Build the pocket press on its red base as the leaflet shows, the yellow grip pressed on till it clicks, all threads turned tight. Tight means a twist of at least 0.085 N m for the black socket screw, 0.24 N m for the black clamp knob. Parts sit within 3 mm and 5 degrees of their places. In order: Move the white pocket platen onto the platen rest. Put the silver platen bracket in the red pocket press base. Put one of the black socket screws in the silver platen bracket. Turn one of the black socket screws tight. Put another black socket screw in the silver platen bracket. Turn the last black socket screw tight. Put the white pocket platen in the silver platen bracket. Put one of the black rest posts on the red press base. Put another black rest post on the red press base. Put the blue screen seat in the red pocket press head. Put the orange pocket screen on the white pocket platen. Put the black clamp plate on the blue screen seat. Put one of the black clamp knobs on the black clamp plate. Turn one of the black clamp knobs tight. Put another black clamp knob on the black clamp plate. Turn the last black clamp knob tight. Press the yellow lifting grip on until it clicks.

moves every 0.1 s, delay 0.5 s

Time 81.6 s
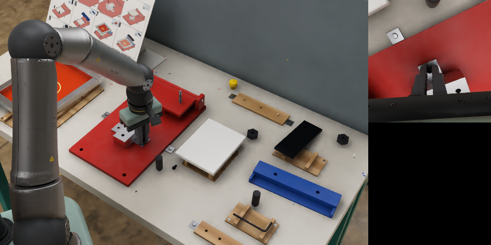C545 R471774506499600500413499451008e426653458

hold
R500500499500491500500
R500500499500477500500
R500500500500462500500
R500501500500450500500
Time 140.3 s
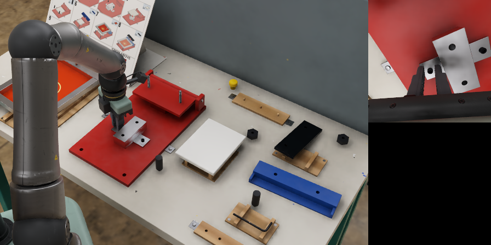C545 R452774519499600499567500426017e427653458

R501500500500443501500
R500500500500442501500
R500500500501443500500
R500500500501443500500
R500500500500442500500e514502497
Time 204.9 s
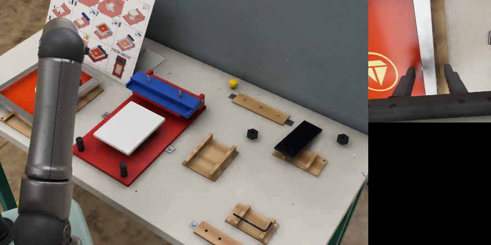C545 R411773546500600500577500436050e435668473

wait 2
R501492500
R503483498500498500500
R507478495501489501500
R512479493501479501500
R513483492500472501500
R511487493500470501500
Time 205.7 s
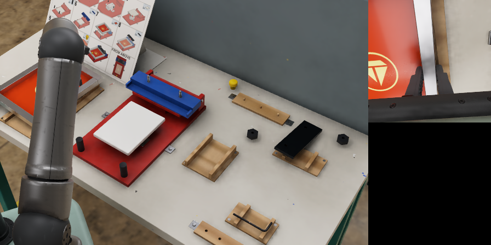C545 R411773546500600500577500436021e435668473

R510490493501469501500
R509492493501469501500e519497492
R509492494500469501500e519499493
R509493495500469502500
R508493495500469502500
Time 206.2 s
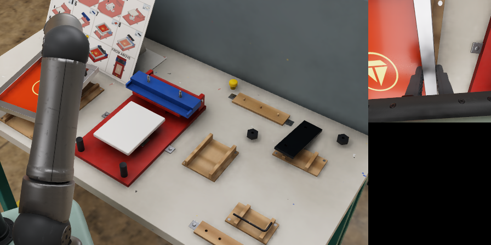C545 R416764543501600499593499462021e439663468

R509493494500469501500
R509493494499468501500
R508493494499469501500
R508494494499469501500
R508494494499469501500
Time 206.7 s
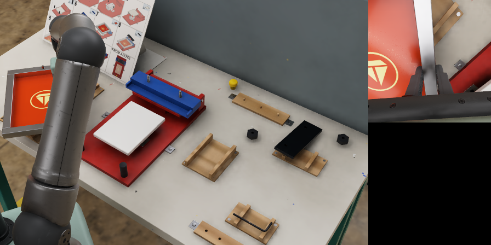C545 R421760540501600500597499524021e448661463

R508495494499468501500
R508495494499469501500
R509494494499469501500
R509494493499469501500
R509495493499469500500e518505495
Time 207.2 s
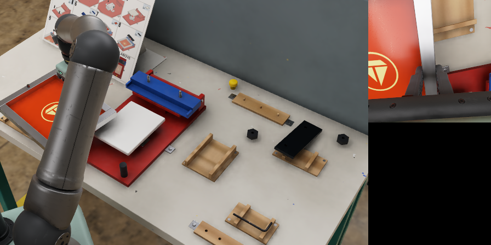C545 R426757536501600500565499576021e455661460

R509495493499469500500e518506495
R510495493498469500500
R511495492498469500500
R512496492499468500500
R512497491499469500500
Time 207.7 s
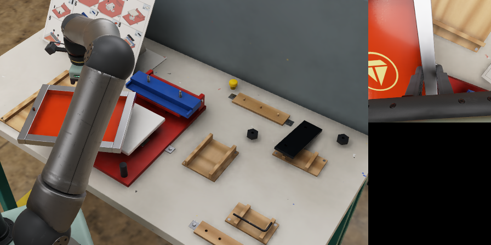C545 R431754533500600501507499600021e463661455

R511501491499473499500
R510504493499478499500
R507507496498485499500
R502508498498493499500
R500505499498498498500
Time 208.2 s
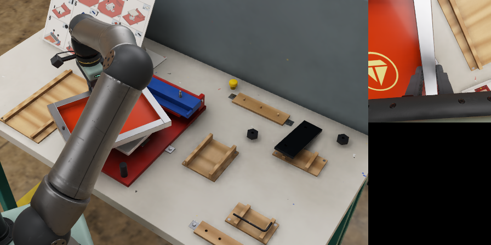C545 R437752530500600501446499584021e473664451

R500500499499499498500
hold
hold
R501501500
R501504499
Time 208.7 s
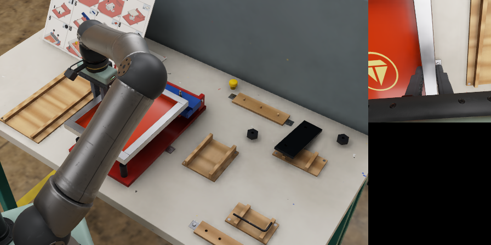C545 R441755527499600500420499560021e479667450

R501508499499499498500
R500511499498499498500
R500512499
R501511499
R502508500
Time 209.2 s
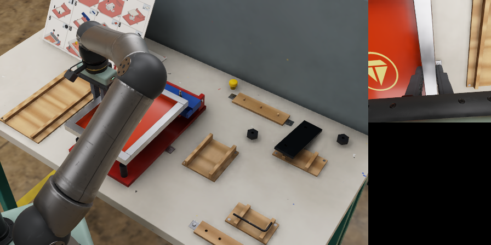C545 R441756527500600500419500559021e479667450

R502506501
R503505503
R503505503
hold
hold
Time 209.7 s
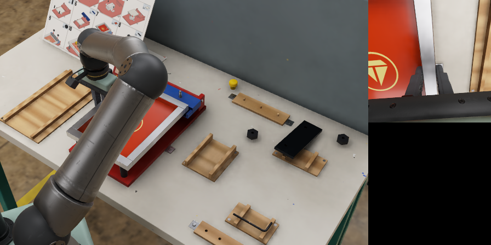C545 R441762526501600501418501558022e479669452

R503506501498500500500
R503507502497500500500
R504508502496501501500
R504508502496501502500
R504509502
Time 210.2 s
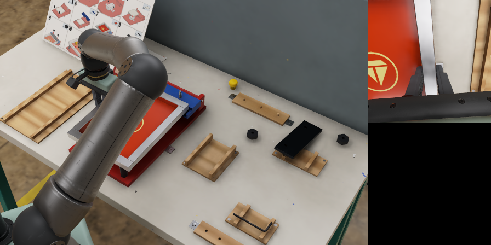C545 R441762527501600500418501558022e479670453

hold
hold
R504506501
R503504501
R502499500
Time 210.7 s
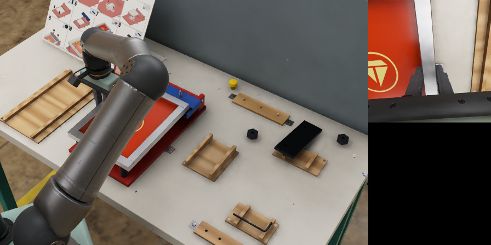C545 R441762527499600497419501558022e480671454

R501494498498500499500e503501498
R500488498e502498497
R499486498e498494496
R499490498e497494496
R499493499e498496497
Re499497499
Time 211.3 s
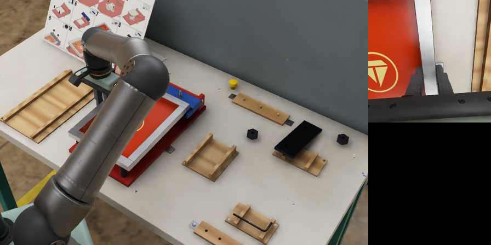C545 R442762528498600497419501559022e480671454

hold
hold
hold
hold
hold
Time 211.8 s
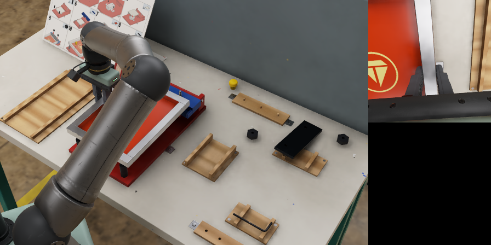C545 R442758527498600496419501559021e480670452

hold
R500503499498500500500
R499507498497500501500
R499510498497500501500
R499511499
R500510500498500499500
R502507501
R502503503
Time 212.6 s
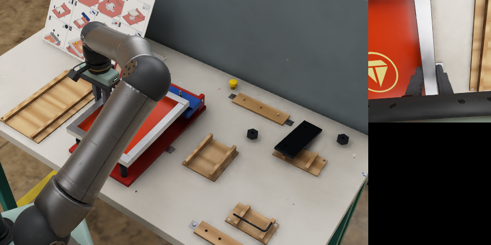C545 R441759526497600495419501559021e481671452

R502501503
hold
hold
hold
R500501500500500500516
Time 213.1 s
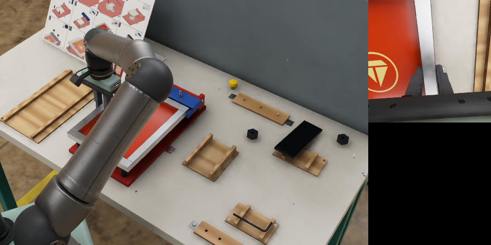C545 R441764526496600492419501559021e482674455

hold
hold
R500501499
hold
hold
hold
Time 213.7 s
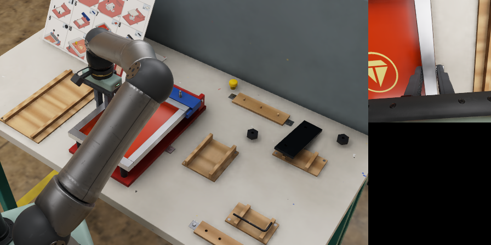C545 R442764527495600493419500559037e482675455

R501491500
R503480499500501500500
R513466498500508501500
R527458495499516501500
R542462492499523501500
R552473491499529502500
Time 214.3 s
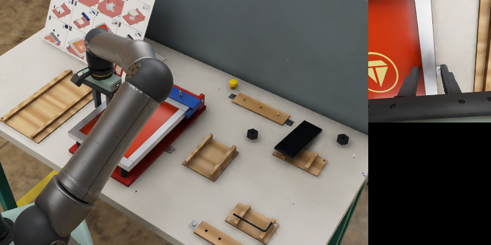C545 R442764527496600493419501559037e482675455

R558484490498533502500
R559491490498535502508
R559496490499537502500
R559499490500538502506
R557500491500539503500e512502482
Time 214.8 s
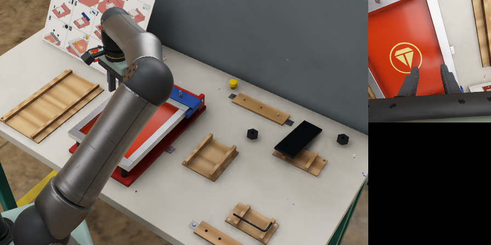C545 R456746525493600494438500579037e482666445

R557500492500540503507e511503485
R557500492501541502500e508502487
R556500492501541502507
R557500491502541502500
R558500492502541502506
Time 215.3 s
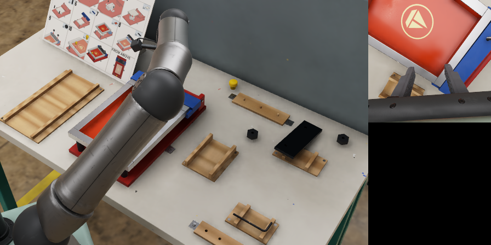C545 R489742519485599500504500600052e487664432

R557499492502541501500
R558501492503541501507
R560501491503540500500
R561502490503539500500
R561507491502537499500
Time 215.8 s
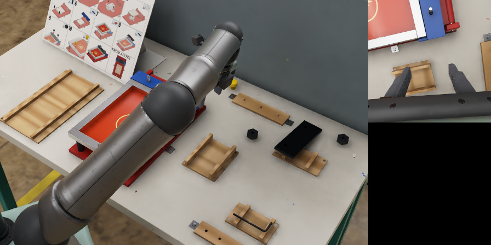C545 R517742515485598513568501573066e492665425

R561512491502536499500
R558521492502533499500
R553530492502530499500
R539539495502525498500
R525541498501519498500
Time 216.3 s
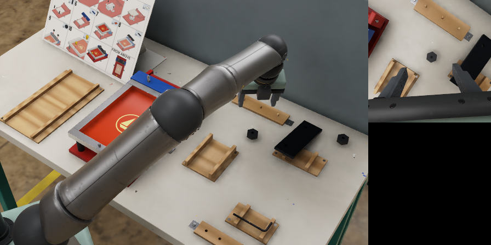C545 R550742510498597525600501504079e496669425

R512532500501512499500
R505522501500506499500
R501510500500502499500
R499503501e502502497
R499500500500500500500
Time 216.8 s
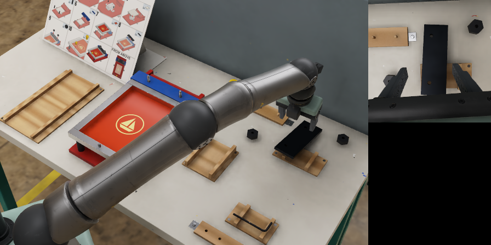C545 R581758506516596525583500444079e503683432

hold
hold
R501504501
R501508502
R501514503
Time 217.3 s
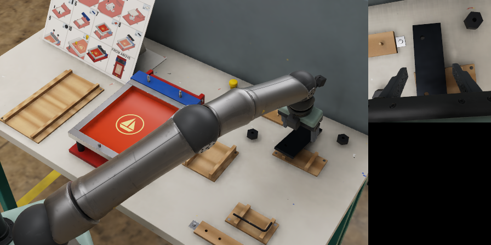C545 R583766506519595523577500437079e505688434

R502517503501500499500
R502514502
R501508500
R500504500
hold
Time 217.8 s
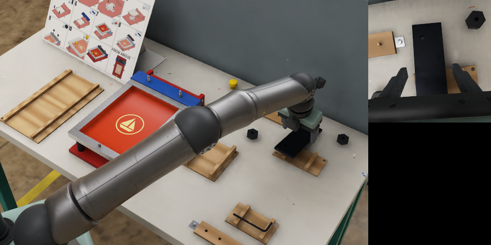C545 R583768506519595523577500437079e506690435

R500500500
hold
R500500500500500500460
R500500500500500500460
R500500500500500500460
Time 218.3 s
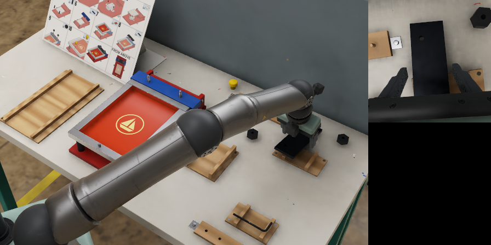C545 R584773507520595524577500437079e507692435

R500500500500500500490
R500500500500500500490
R500500500500500500490
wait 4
R500491500
R498481500500501500500
R490465504500505500500
R480455508501509499500
R467457514501514498500
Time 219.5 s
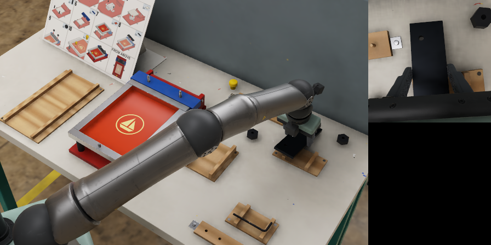C545 R584774507520595524577500437061e507692435

R456466518501519499500
R449477521502522498500
R446484520502524498500
R446489520501525498500
R446492520501526497500
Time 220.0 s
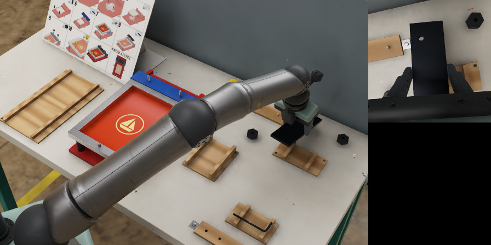C545 R579760509522595523572500431061e502683436

R445494520501527497500
R445494520500528497500
R445495520500528497500e467499525
R445495520500527497500
R444496519500526497500
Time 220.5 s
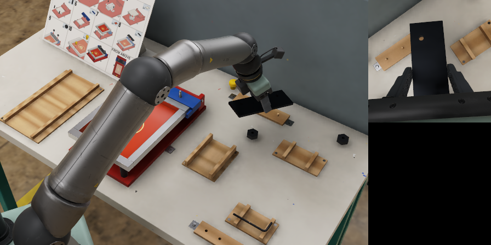C545 R552748519534593514538500407061e479664445

R443497520499525497500
R443498521499523497500
R444500521499521498500
R450505518499517499500
R460509514500512499500
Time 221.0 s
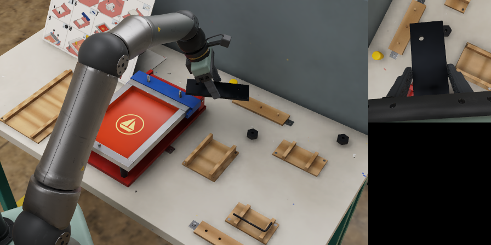C545 R525746529541591496491500400061e458661458

R475511508500507499500
R488511504
R497507502500501500500
hold
R500500500
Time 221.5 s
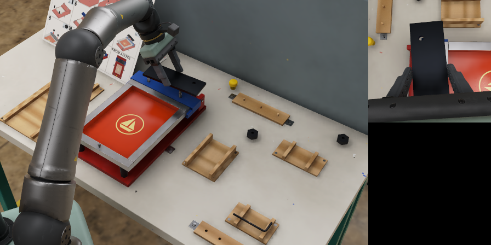C545 R491745541539589475447500415061e444669472

hold
hold
R500500500
R500501500
R500503500
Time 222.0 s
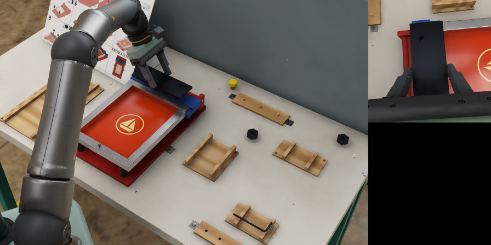C545 R484750544538588473442500419061e441672475

R500504500
R500506500
R500507500
R500506500
R500503500
R500501500
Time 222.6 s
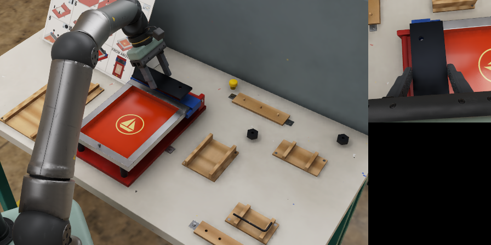C545 R484751544538588473442500419061e441673476

hold
hold
hold
R500504500
R500509500
